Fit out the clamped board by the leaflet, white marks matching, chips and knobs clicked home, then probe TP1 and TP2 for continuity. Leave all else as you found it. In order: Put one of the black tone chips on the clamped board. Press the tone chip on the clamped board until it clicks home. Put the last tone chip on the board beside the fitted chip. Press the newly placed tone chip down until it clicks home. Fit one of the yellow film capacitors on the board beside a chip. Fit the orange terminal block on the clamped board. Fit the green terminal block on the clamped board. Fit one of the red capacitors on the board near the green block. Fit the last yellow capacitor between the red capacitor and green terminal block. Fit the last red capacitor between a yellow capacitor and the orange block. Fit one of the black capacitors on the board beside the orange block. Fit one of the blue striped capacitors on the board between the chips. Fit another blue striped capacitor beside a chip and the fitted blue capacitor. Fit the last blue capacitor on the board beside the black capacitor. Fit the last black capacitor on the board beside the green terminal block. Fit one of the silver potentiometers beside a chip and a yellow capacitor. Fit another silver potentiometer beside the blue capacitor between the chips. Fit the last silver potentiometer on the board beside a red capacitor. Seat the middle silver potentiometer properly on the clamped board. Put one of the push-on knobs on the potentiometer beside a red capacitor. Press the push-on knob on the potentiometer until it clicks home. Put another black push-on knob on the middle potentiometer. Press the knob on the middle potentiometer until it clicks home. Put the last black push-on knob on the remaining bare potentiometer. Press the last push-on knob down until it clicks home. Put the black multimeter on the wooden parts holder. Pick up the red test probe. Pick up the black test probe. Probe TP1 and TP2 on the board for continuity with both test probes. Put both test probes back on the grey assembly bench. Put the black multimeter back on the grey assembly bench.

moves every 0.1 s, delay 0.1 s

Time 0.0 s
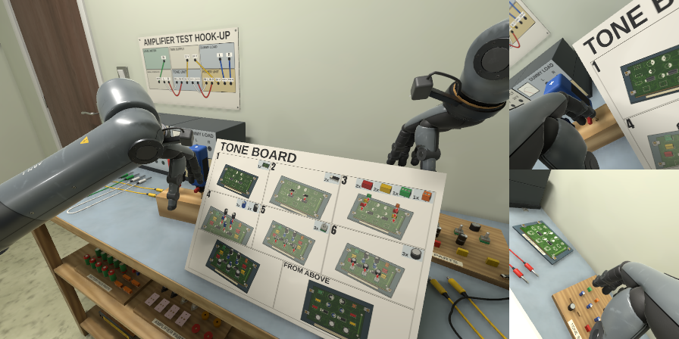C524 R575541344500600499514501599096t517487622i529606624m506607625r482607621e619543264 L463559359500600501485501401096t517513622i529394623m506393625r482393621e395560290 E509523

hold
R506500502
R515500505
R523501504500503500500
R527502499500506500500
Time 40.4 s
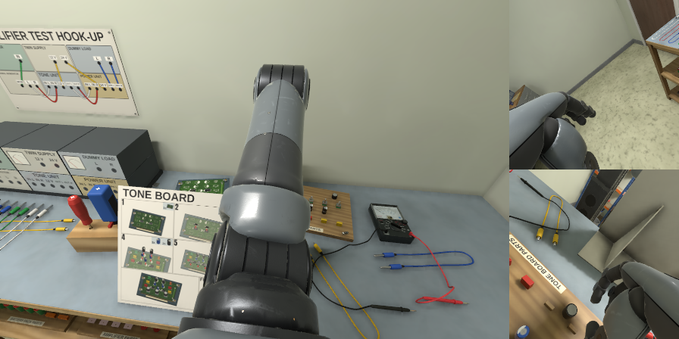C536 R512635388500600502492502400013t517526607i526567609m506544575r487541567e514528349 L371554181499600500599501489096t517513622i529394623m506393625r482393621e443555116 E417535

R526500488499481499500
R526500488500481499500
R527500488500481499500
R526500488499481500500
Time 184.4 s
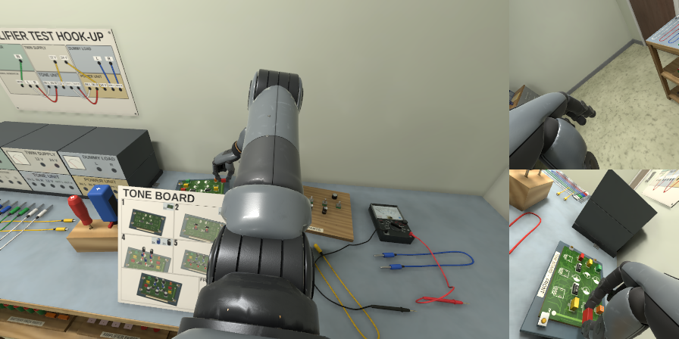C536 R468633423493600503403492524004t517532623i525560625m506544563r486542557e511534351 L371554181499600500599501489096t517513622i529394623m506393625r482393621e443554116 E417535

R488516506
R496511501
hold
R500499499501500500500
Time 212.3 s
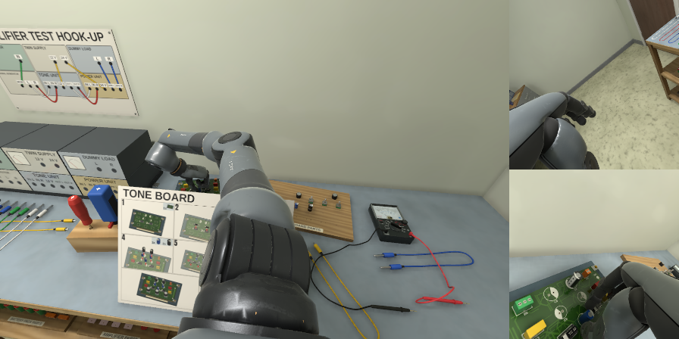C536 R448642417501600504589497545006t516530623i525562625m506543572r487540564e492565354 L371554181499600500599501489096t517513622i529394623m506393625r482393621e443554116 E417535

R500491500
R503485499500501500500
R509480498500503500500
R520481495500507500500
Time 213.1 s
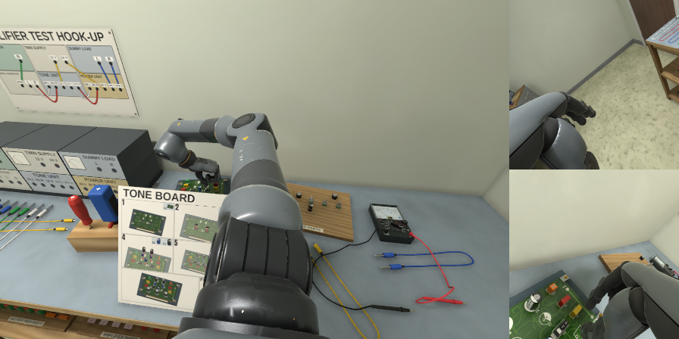C536 R461632413502600504596497529007t516530623i525563625m506544575r487540566e502553355 L371554181499600500599501489096t517513622i529394623m506393625r482393621e443554116 E417535

R550495488499519500500
R550496487499519500500
R550497487499519500500
R551498488499520500500
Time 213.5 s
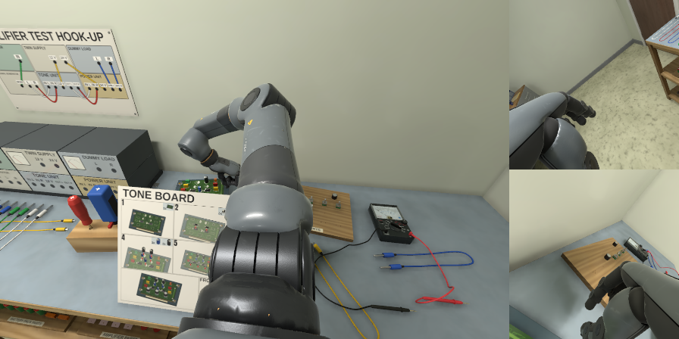C536 R482631408503600503600497502007t516530623i525563625m506544575r487540566e508538352 L371554181499600500599501489096t517513622i529394623m506393625r482393621e443554116 E417535

R551499488499520500500
R551501488499519500500
R550502488499519500500
R551502488499519500500
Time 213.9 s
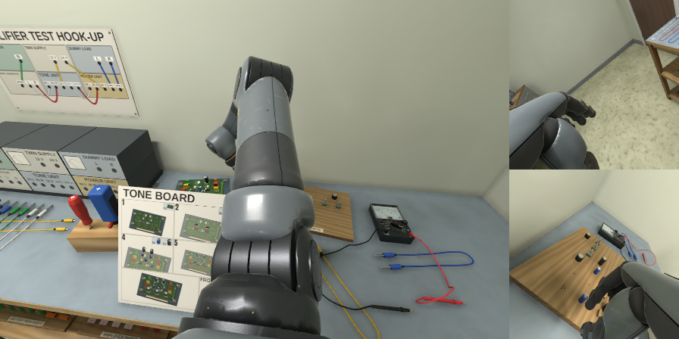C536 R504631403503600501596497473007t516530623i525563625m506544575r487540566e506527348 L371554181499600500599501489096t517513622i529394623m506393625r482393621e443554116 E417535

R551503488500518499500
R548505488500518499500
R545505489499517500500
R536507491499514500500
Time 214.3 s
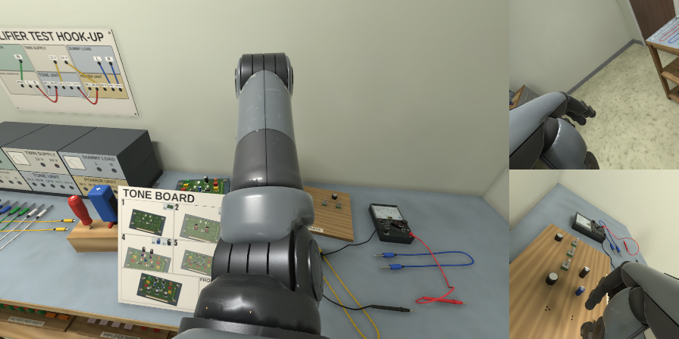C536 R525633398504600500585496447007t516530623i525563625m506544575r487540566e507525348 L371554181499600500599501489096t517513622i529394623m506393625r482393621e443554116 E417535

R523511494500508500500
R511511497500504500500
hold
R500501500
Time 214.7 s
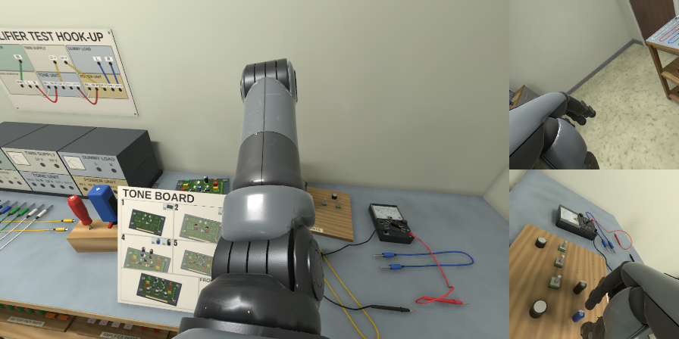C536 R536637395503600498576496435007t516530623i525563625m506544575r487540566e509528349 L371554181499600500599501489096t517513622i529394623m506393625r482393621e443554116 E417535

hold
hold
R503506499t500497500i500502500
R506512498
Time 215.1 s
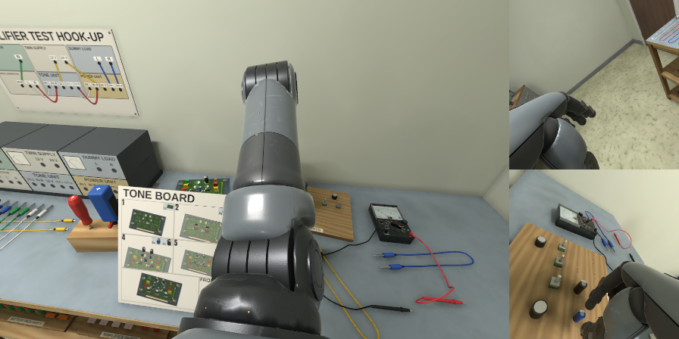C536 R536637395504600498576496435007t516530623i525563625m506544575r487540566e509528349 L371554181499600500599501489096t517513622i529394623m506393625r482393621e443554116 E417535

R505513498
R502510500
R500506500
hold
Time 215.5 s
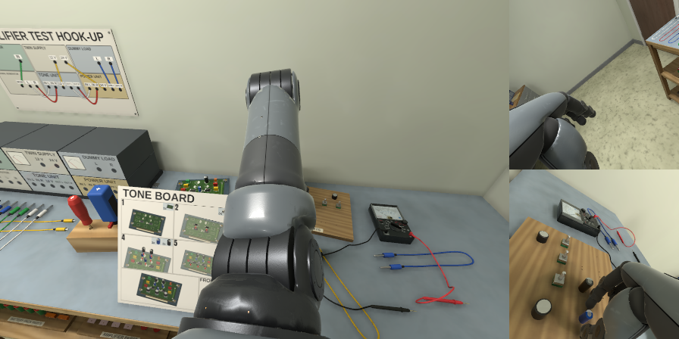C536 R538642395504600498576496435011t516527623i525565625m506544575r487540566e511532350 L371554181499600500599501489096t517513622i529394623m506393625r482393621e443554116 E417535

hold
hold
Rt500505500i499494500
hold
Rt500505500i499494500
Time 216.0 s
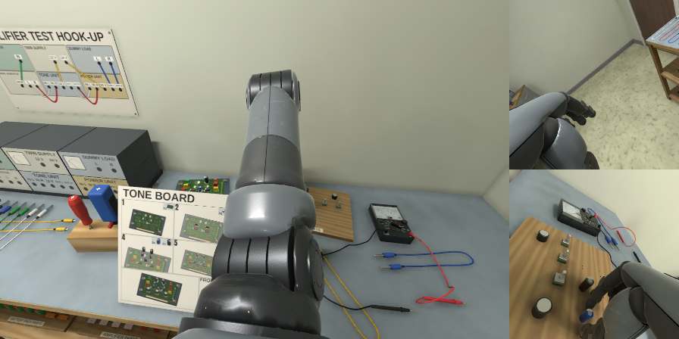C536 R538643395504600498576496435007t516529623i525562625m506544575r487540566e511532350 L371554181499600500599501489096t517513622i529394623m506393625r482393621e443554116 E417535

Rt500504500i499493499
Rt500504500i499494499
Rt501500500i500498499
Rt501504499i500496499
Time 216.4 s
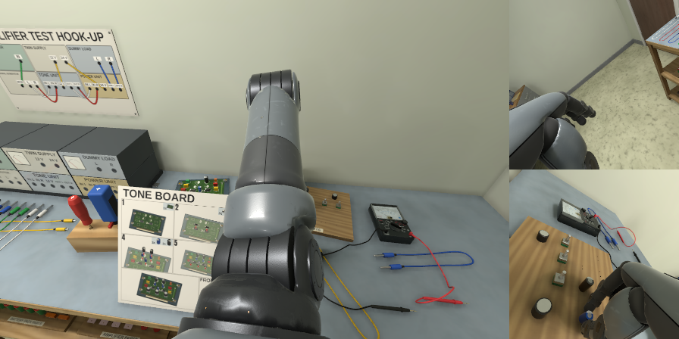C536 R538642395504600498576496435001t516533624i524557625m506544575r487540566e511532350 L371554181499600500599501489096t517513622i529394623m506393625r482393621e443554116 E417535

Rt501508497i499492497m500500497r500500498
Rt501511497i499490496r500500497
Ri499490496m500500497
Ri499489496m500500497r500500497
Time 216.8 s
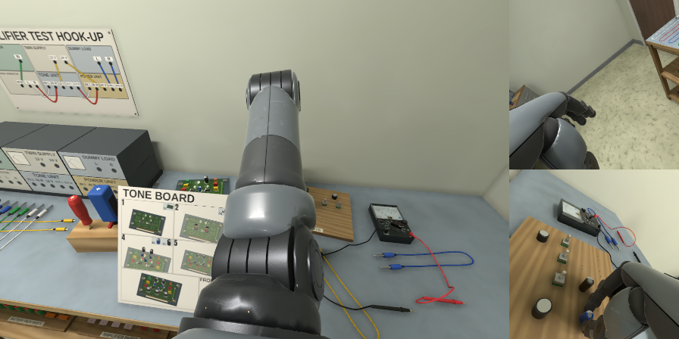C536 R538643395504600498576496435000t516534623i524556625m506544572r487540564e511532350 L371554181499600500599501489096t517513622i529394623m506393625r482393621e443554116 E417535

Rm500500497r500500497
Rm500500497
Rm500500497r500500497
hold
R500497500t503510497m500500497r500501497
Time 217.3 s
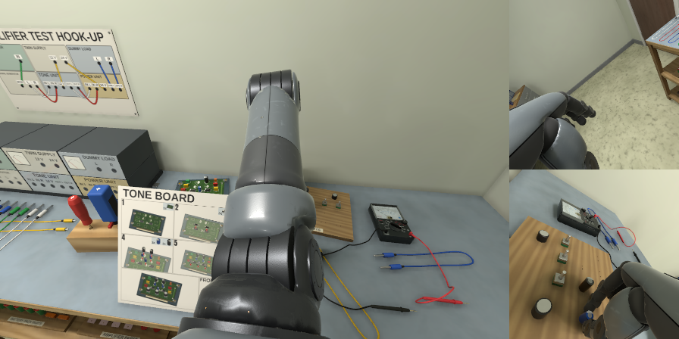C536 R538643395504600498576496435000t516534623i524556625m506544568r487540561e511532350 L371554181499600500599501489096t517513622i529394623m506393625r482393621e443554116 E417535

R500493500
R500487500m500500497r500501498
R500479500
R496476496500503500500
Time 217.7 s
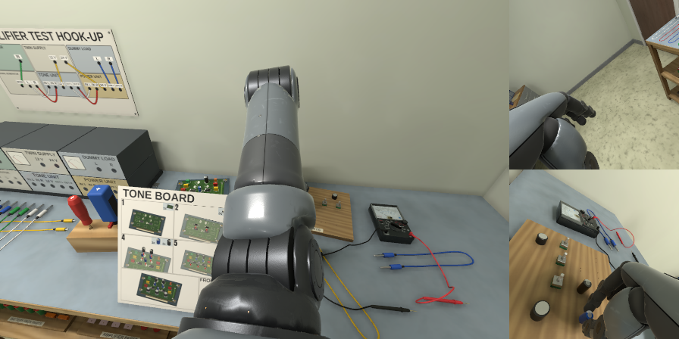C536 R538640395504600498576496435000t516534623i524556625m506544565r487541558e510530350 L371554181499600500599501489096t517513622i529394623m506393625r482393621e443554116 E417535

R491481489500509500500m500501499r500501499
R484488485500514500500
R479493485500518500500
R476496488500519500500
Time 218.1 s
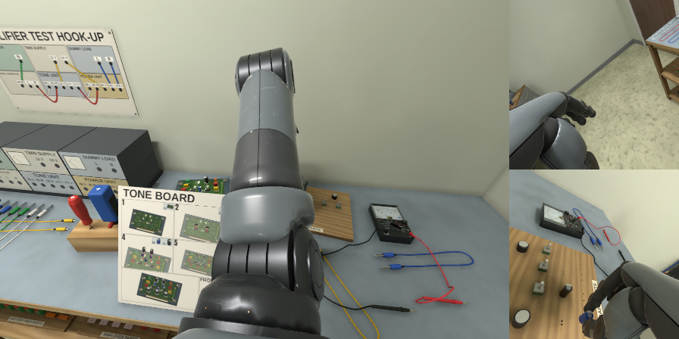C536 R534632391504600498568496427000t516534623i524556625m506545563r487542557e507523347 L371554181499600500599501489096t517513622i529394623m506393625r482393621e443554116 E417535

R474498490500519501500
R473499493500519501500
R473498495500519500500
R472498496500519500500
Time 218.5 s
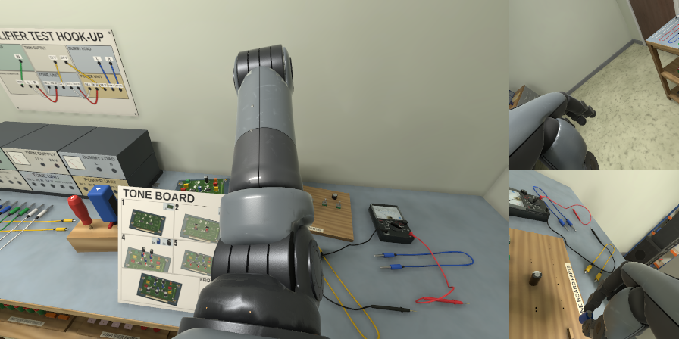C536 R523630386503600498545497411000t516534623i524556625m506545563r487542556e506523346 L371554181499600500599501489096t517513622i529394623m506393625r482393621e443554116 E417535

R471499497500519501500
R472499498500519501500
R472499500500519501500
R471499501501519501500
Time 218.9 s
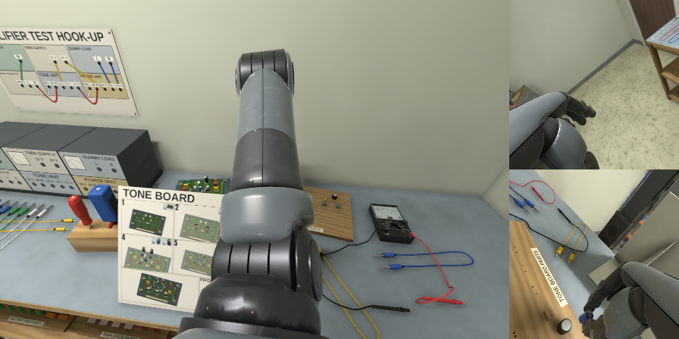C536 R511629385502600497517496402000t516534623i524556625m506545563r487542556e507524347 L371554181499600500599501489096t517513622i529394623m506393625r482393621e443554116 E417535

R471499502501519500500
R472499502500519500500
R472499503500519501500
R472500504501519501500
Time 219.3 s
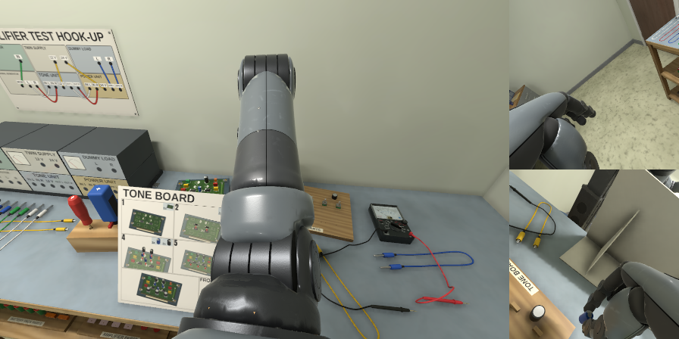C536 R498629385501600497489497401000t516534623i524556625m506545563r487542556e508525348 L371554181499600500599501489096t517513622i529394623m506393625r482393621e443554116 E417535

R472500505501519500500
R472499505501519500500
R472499506501519501500
R473499507500519501500
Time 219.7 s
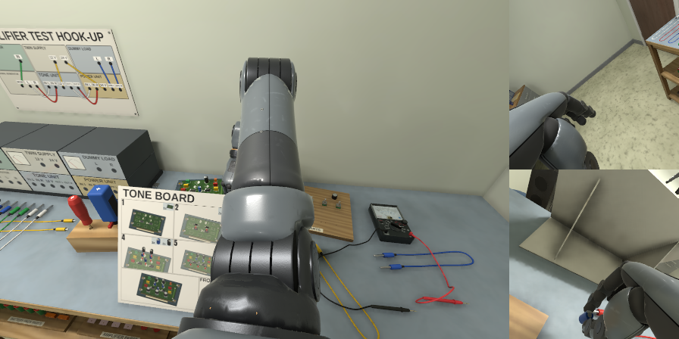C536 R486628387501600497461497408000t516534623i524556625m506545563r487542556e508526348 L371554181499600500599501489096t517513622i529394623m506393625r482393621e443554116 E417535

R473500507500519501500
R472500508501519501500
R473500509501519500500
R473499510501519500500
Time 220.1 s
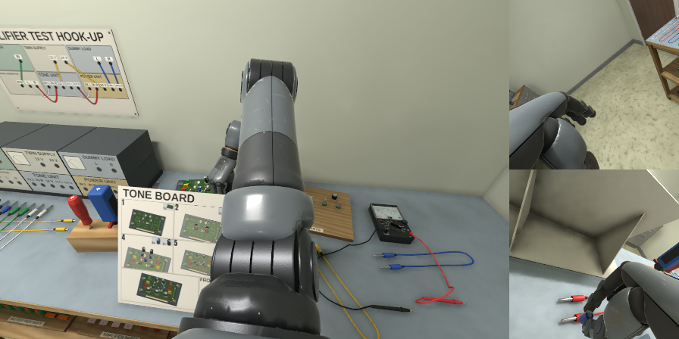C536 R474628390499600497436497423000t516534623i524556625m506545563r487542556e508527349 L371554181499600500599501489096t517513622i529394623m506393625r482393621e443554116 E417535

R473499511501519501500
R474500511501518501500
R475501512501518500500
R475501513501519500500
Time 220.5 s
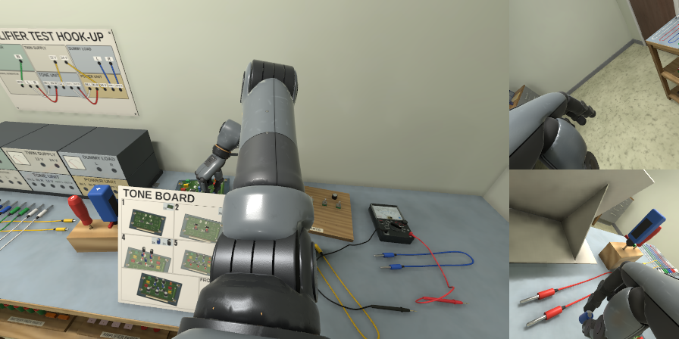C536 R462628395499600497417498444000t516534623i524556625m506545563r487542556e508528349 L371554181499600500599501489096t517513622i529394623m506393625r482393621e443554116 E417535

R475500515501519501500
R476500516501519501500
R477501517501519500500
R478501518501519500500
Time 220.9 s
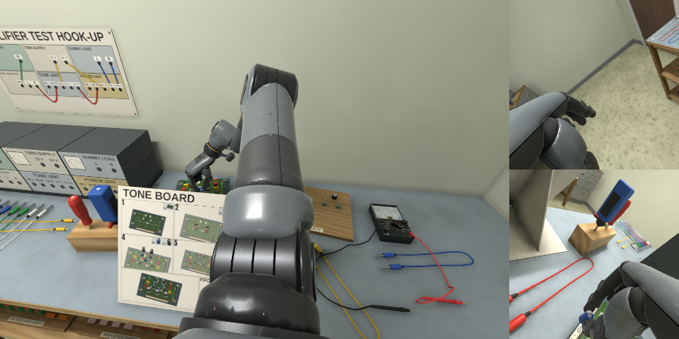C536 R451628401498600498405498469000t516534623i524556625m506545563r487542556e509531350 L371554181499600500599501489096t517513622i529394623m506393625r482393621e443554116 E417535

R479501520501519501500
R482502522501519501500
R485502524501519500500
R489502526501519500500
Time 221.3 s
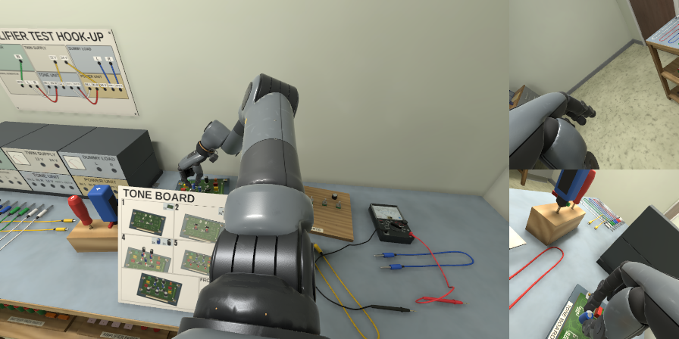C536 R442629410498600498400498498000t516534623i524556625m506545563r487542556e509536352 L371554181499600500599501489096t517513622i529394623m506393625r482393621e443554116 E417535

R493503528501519501500
R498505527501518500500
R502508524501516500500
R503513517500512500500
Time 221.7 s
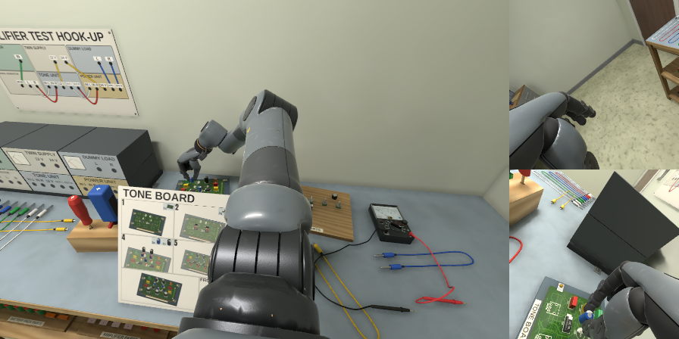C536 R439630421498600499403499526000t516534623i524556625m506545563r487542556e510544354 L371554181499600500599501489096t517513622i529394623m506393625r482393621e443554116 E417535

R502519508
R500518502501501500500
hold
hold
